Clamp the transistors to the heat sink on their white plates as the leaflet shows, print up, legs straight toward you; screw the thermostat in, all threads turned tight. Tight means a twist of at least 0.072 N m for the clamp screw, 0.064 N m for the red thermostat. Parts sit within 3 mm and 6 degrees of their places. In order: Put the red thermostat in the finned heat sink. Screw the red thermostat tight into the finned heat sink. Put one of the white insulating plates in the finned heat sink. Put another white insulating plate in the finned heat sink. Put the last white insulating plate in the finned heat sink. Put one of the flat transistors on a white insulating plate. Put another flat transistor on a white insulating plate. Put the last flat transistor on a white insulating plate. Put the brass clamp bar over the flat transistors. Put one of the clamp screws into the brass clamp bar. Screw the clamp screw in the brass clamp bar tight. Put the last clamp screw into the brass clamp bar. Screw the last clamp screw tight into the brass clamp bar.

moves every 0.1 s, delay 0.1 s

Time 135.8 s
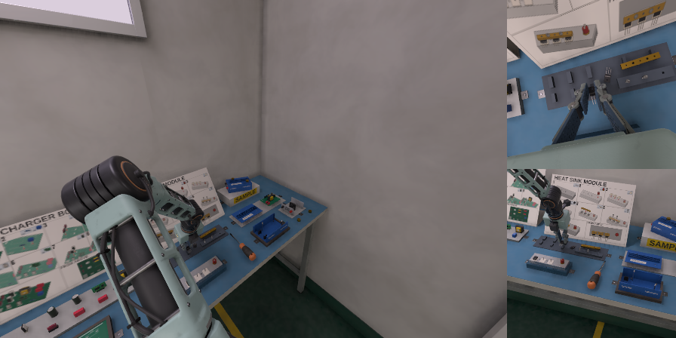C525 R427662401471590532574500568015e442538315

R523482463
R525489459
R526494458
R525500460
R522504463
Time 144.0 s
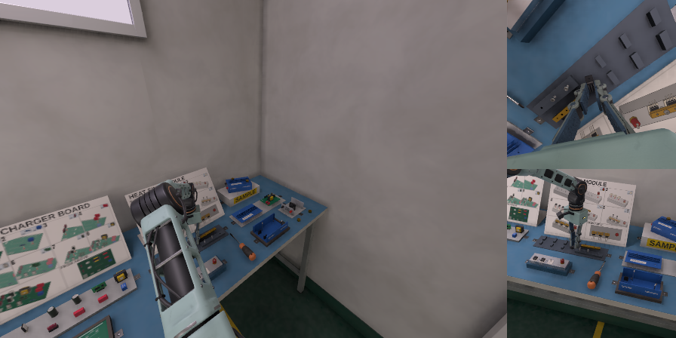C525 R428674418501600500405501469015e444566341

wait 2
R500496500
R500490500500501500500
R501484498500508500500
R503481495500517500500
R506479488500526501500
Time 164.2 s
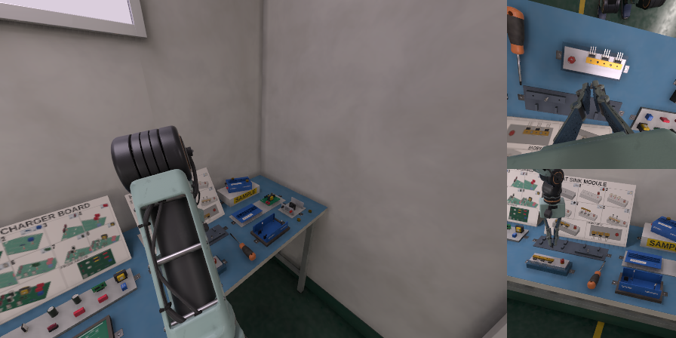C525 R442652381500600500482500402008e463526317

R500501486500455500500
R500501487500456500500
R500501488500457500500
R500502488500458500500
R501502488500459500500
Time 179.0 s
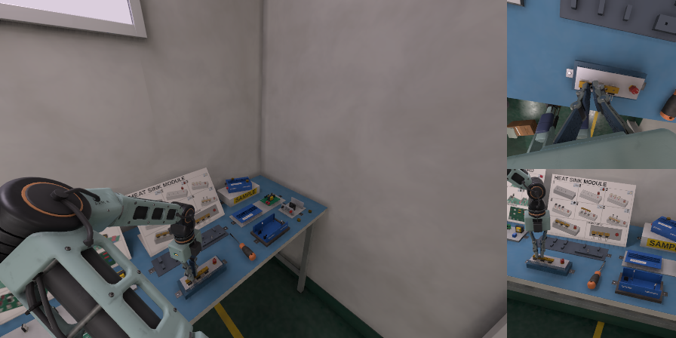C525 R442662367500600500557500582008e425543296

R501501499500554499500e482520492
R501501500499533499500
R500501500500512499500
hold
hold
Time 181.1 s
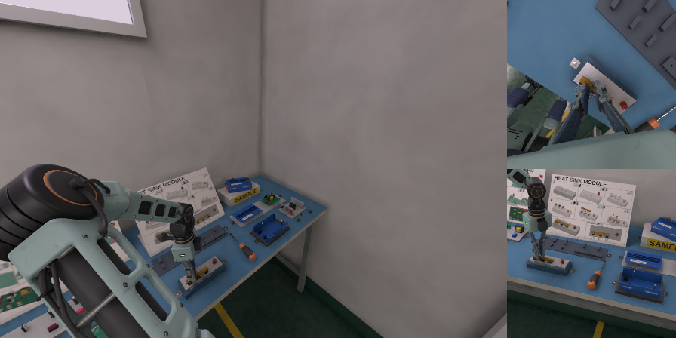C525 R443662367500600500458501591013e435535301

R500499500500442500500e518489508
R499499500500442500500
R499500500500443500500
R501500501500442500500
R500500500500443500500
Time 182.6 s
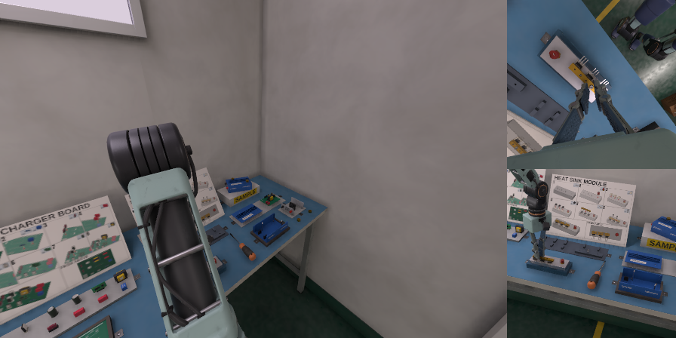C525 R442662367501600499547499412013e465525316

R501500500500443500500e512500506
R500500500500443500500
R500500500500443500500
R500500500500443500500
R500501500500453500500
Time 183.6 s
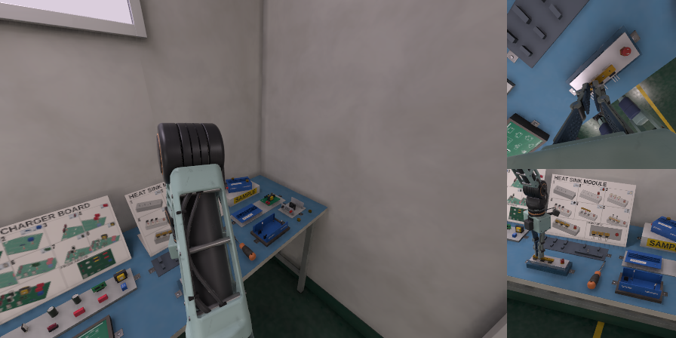C525 R442662367501600500597499526008e474525320

hold
R500500500500500500497
hold
hold
R500501500500525500500
R500502500500550501500
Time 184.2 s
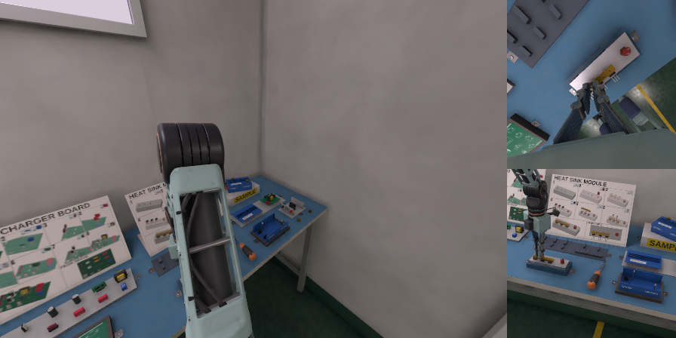C525 R442662367501600500598499522008e473525320

R500502500500558500500
R500502500499558500500
R500502500499559500500e481501492
R500502500500559500500
R500502500500559499500
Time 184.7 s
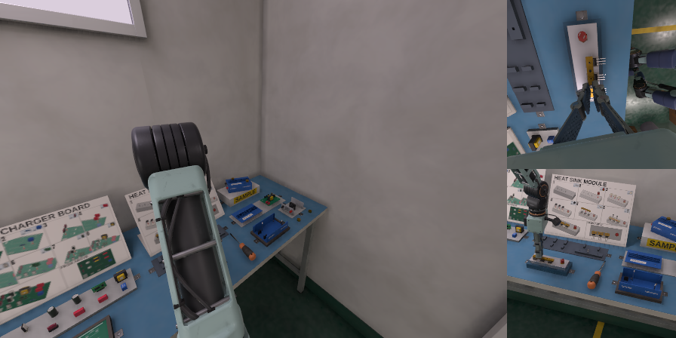C525 R442662367500600499564499423008e465525316

R500502500500559499500
R500502500500559500500
R500502500500559500500
R500502500499559500500
R500502500499559500500
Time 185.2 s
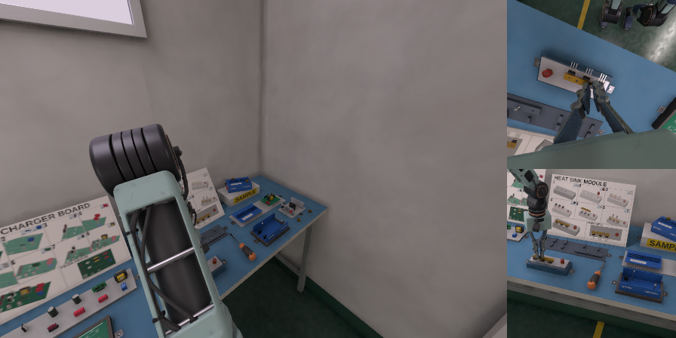C525 R442662367500600499460499409008e456526312

R500502500500558499500e479506490
R500502499500559499500
R500502500500559500500
R500502500499559500500
R500502500499559500500e478510490
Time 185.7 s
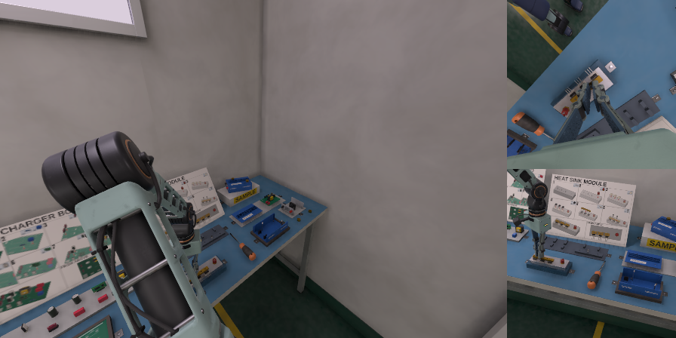C525 R442662367500600500400500507008e447529307

R500502499500558500500
R500502499500559499500
R500502499499558500500
R500502499500559500500
R500502499500559499500
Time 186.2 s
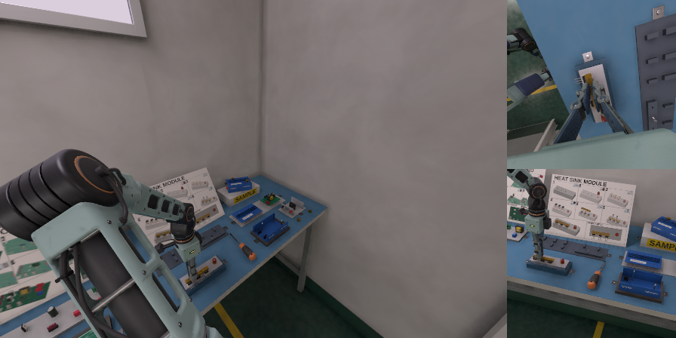C525 R442662367500600500452500588008e436534301

R500502500499558499500e476518491
R500502500499558500500
R500502500500559500500
R500502499500558499500e479520490
R500502500500558499500
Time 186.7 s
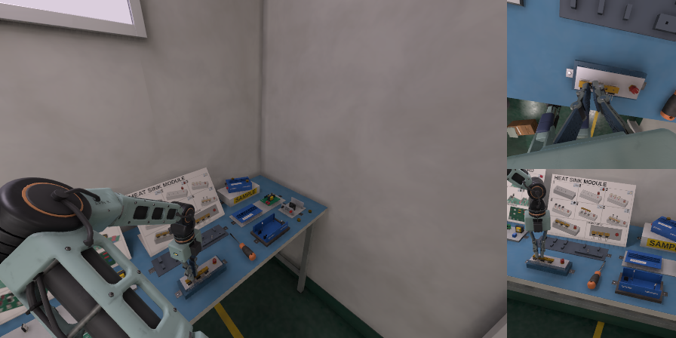C525 R442662367500600500557500582008e425544296

R500502500500555499500
R500501500500534500500
R500501500500512500500
hold
hold
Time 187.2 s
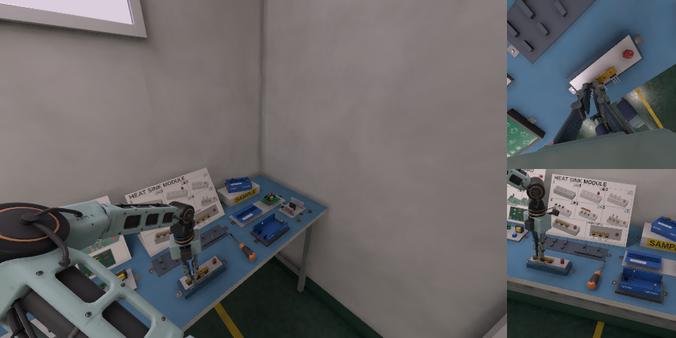C525 R442662367501600500595500532008e421548294

hold
R500501500500500500506
hold
hold
hold
R501501500500496499500
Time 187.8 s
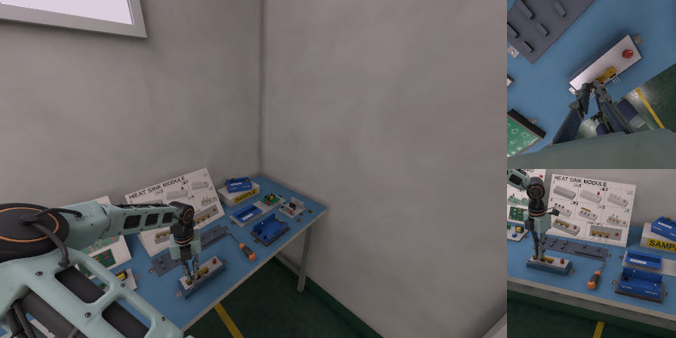C525 R442662367501600500595500532013e421548294

R501501500500477499500
R500500499499456500500e511488505
R500500500500448500500
R500500501500446500500
R500500500500445500500
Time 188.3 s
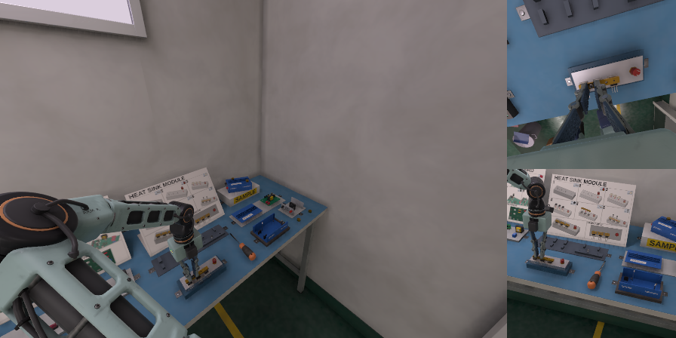C525 R443662367501600500548499588014e427542297

R500500500500445500500e517485508
R500501499500447500500
R500501500500446501500
R500500500500444501500
R500501500500442500500
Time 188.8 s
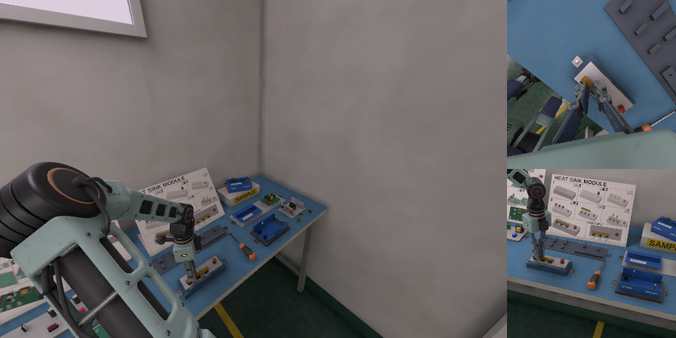C525 R442662367500600500448500586014e437534302

R500501500500442500500e517491509
R500500501500445500500
R500501500500462500500
R500501500500482500500
R500501500500494500500
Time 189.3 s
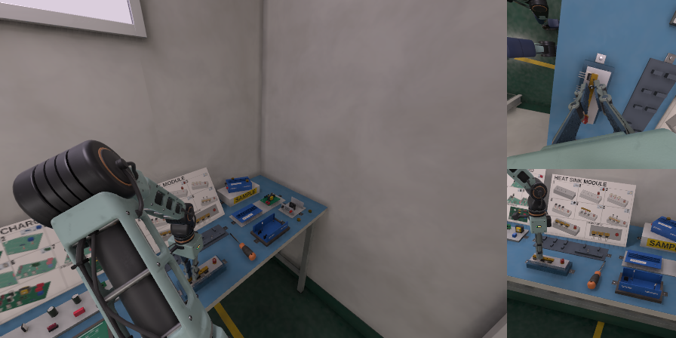C525 R442662367500600499403500524014e444530305

hold
hold
hold
R499501500500501500486
hold
hold
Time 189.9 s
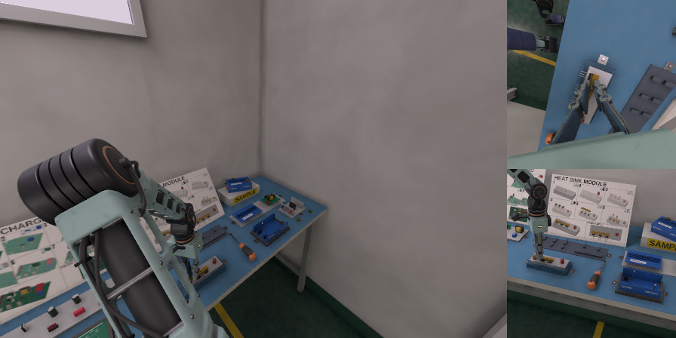C525 R442662367501600500402501521009e444530305

hold
R500500500500500500500
hold
R500500500500504500500
R500500500500523500500
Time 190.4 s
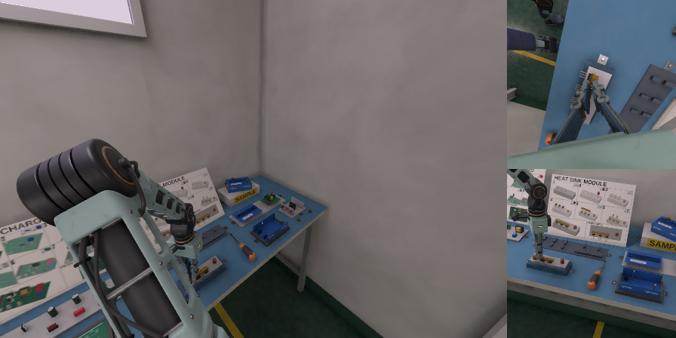C525 R442663367500600500402501522007e444530305

R500501500500542500500
R500501500500551500500
R501501500500554500500
R501501500500553500500e479513491
R501501500500550500500
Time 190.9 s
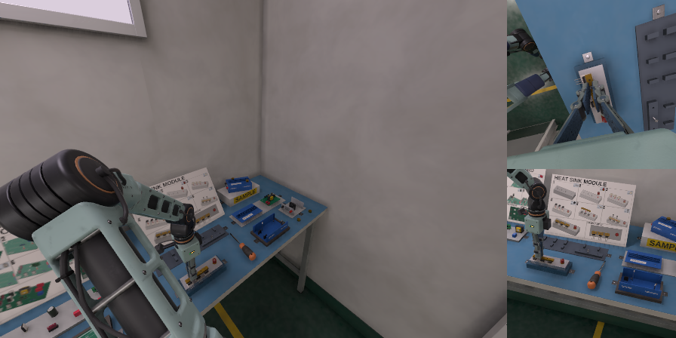C525 R442663367500600500451500587007e436535301

R500501500500531499500
hold
hold
hold
R501501500500500500510
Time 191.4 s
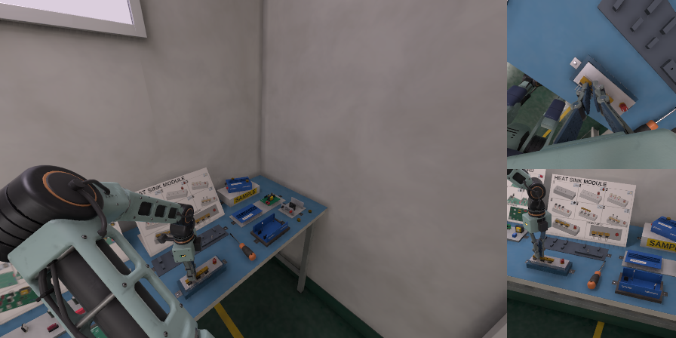C525 R442663367501600500486500599007e432537300

R501501500500500500506
hold
R500501500
R500501500500488500500
R500501500500468500500
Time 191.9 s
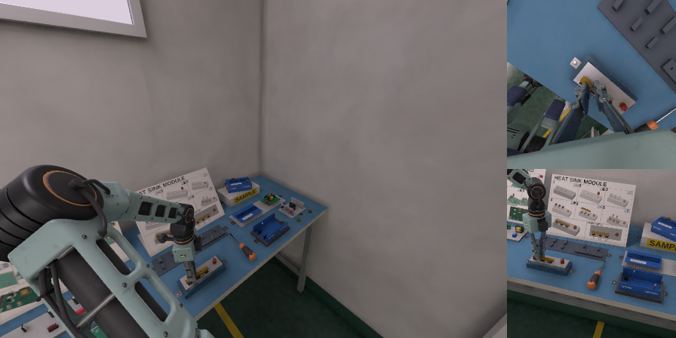C525 R442663367500600500480500598013e433537300

R501501500500454500500
R501501500500449500500
R501501500500449500500
R500500500500449500500
R499500501500459500500e511495505
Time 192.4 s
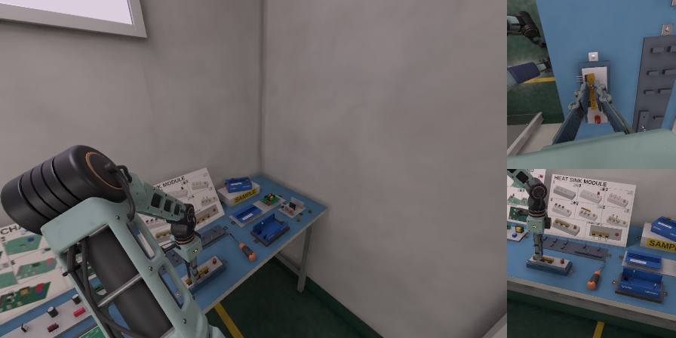C525 R443663367500600499410501543014e443531305

R499501501500476500500
R499501500500490500486
R500501500500497500500
hold
R500500500
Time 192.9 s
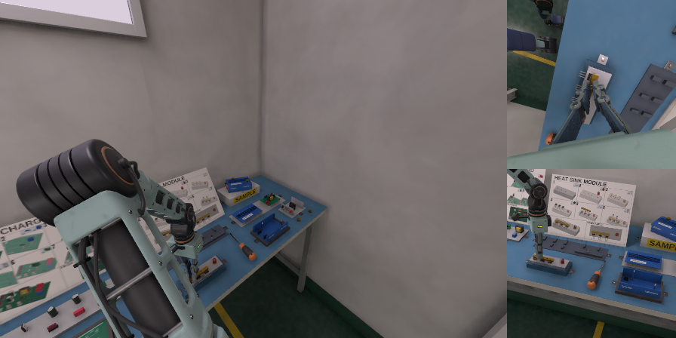C525 R443663367500600499402501522008e444530305

hold
hold
R500500500500513500500
R500500500500534500500
R500500500500548500500
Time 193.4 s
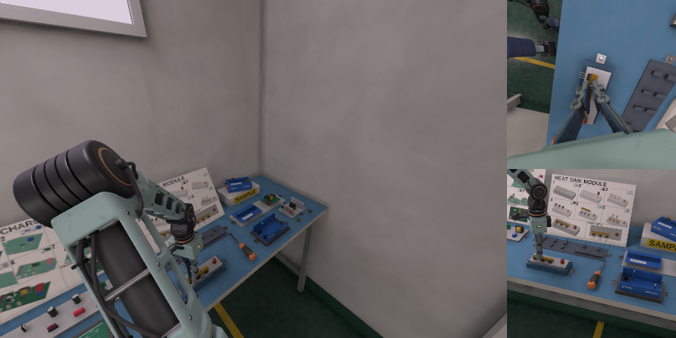C525 R443663367500600499411501545008e442531304

R500501500500552500500
R500501500500553500500
R500501500500554500500e478514490
R500501500500541499500
R500501500500519499500
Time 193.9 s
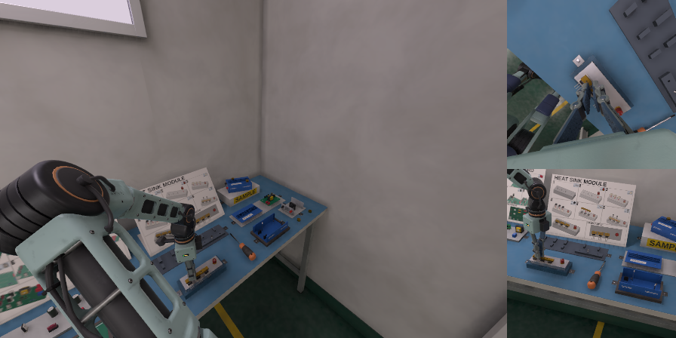C525 R443663367500600500483500599008e433537300

hold
hold
R500501500500499500510
R500501500500499500506
hold
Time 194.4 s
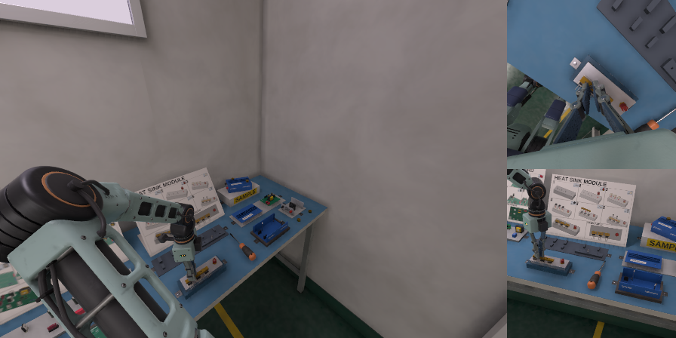C525 R442663367500600500487500599014e432537300

R500501500500500500500
hold
hold
hold
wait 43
R500501499500496500500
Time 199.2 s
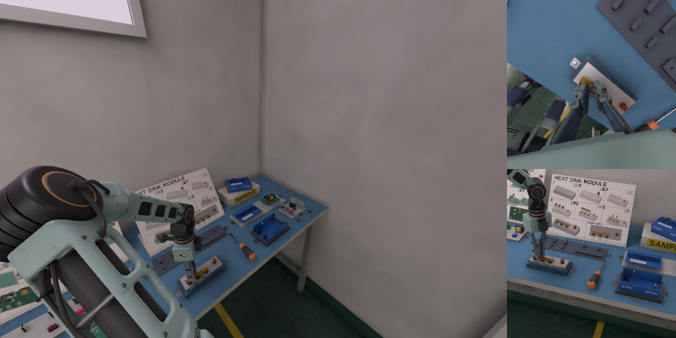C525 R442663367500600500487500599014e432537300

R500501499500478500500
R501501500500460500500
R501501500500451500500
R500501501500449500500
R500501501500448500500
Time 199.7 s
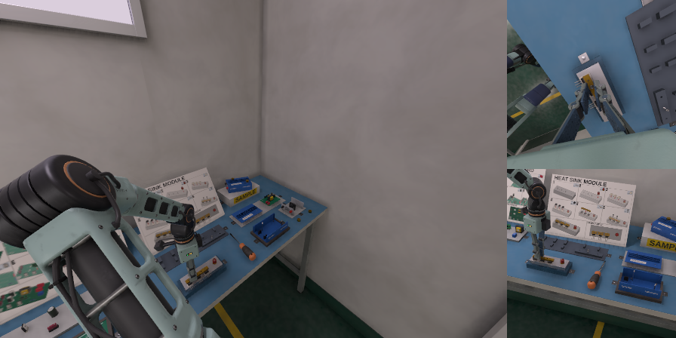C525 R443663367500600500433501575014e439533303

R500500500500451500500
R500501500500467500500
R499501500500485500486
R499501501500495500500
hold
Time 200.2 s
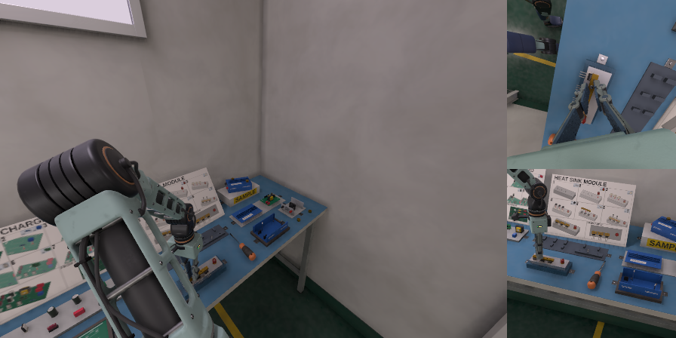C525 R442663367501600500403501522009e444530306

R500500501
hold
hold
R500500500500504500500
R500500500500522500500e491504495
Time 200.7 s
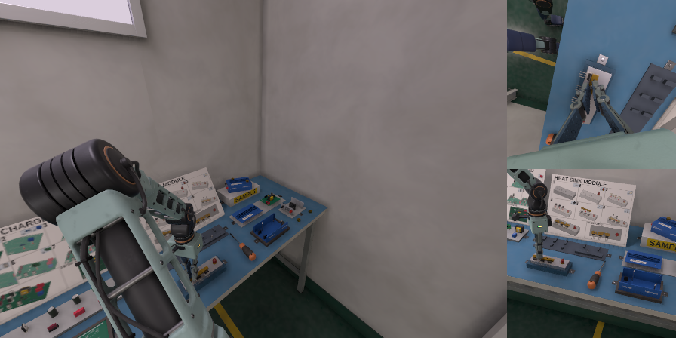C525 R442663367501600499403501523008e444530306

R500500500500542500500
R500501500500552500500
R500501500500553500500
R501501500500554500500e479513489
R501501500500549500500
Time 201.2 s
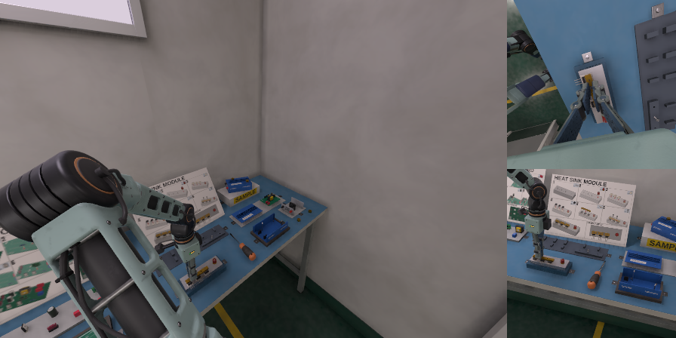C525 R442663367500600499461500592008e435535301

R500500500500531499500
hold
hold
hold
hold
R500501500500500500510
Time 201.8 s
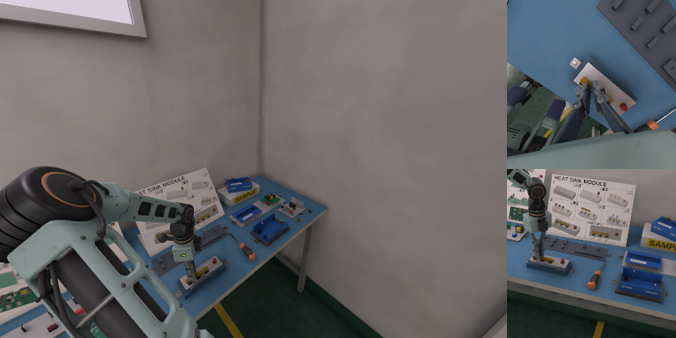C525 R442663367501600500487501599008e432538300

R500501500500500500506
hold
R500501499
R500501499500488500500
R500501499500468500500
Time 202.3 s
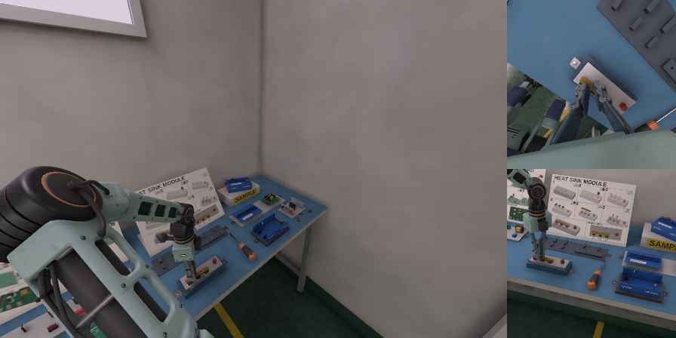C525 R442662367501600500480500598013e433537300

R501501500500454500500
R501501500500450500500
R501501500500449500500
R500500500500449500500
R500501500500459500500
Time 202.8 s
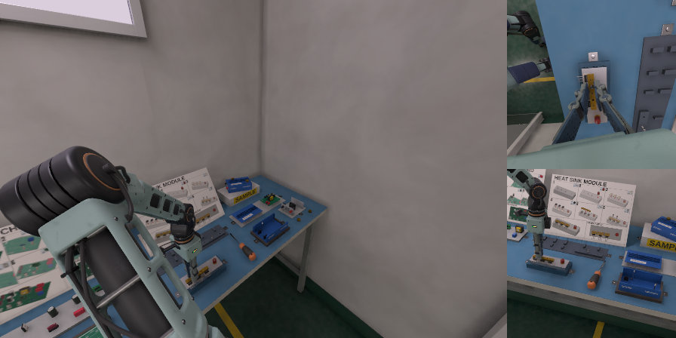C525 R443663367501600499410501544014e442531305

R500501500500476500500
R500501500500490500486
hold
hold
hold
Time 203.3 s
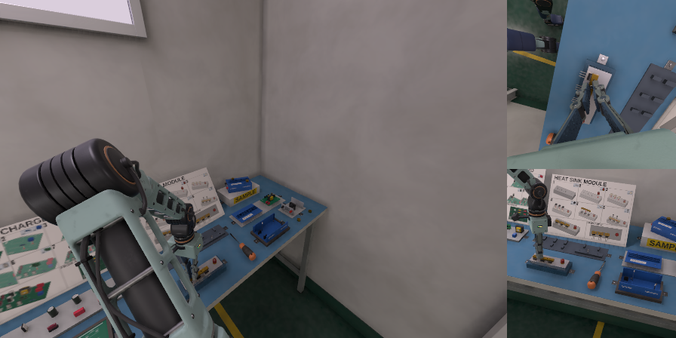C525 R443663367501600500402501522008e445530306

hold
hold
R500500500500512500500e493503497
R500500500500533500500
R500501500500548500500
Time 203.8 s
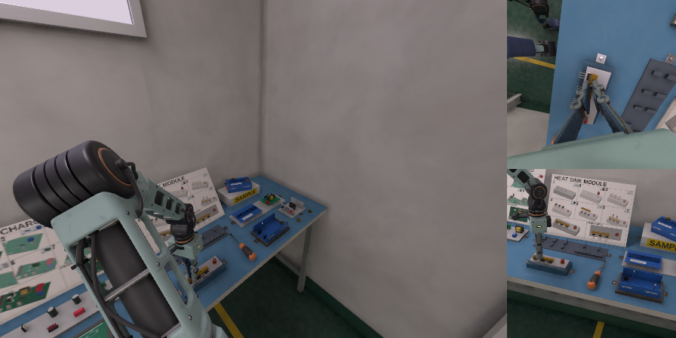C525 R443663367501600500415501553008e442531304

R500501500500553500500
R500501500500554500500
R500501500500553500500e480514490
R500500500500541500500
R500500500500519499500
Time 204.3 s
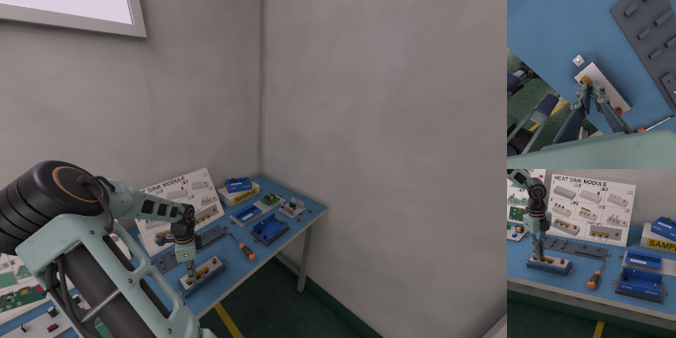C525 R443663367500600500486500599008e433537300

hold
hold
R500500500500500500510
R500500500500500500506
hold
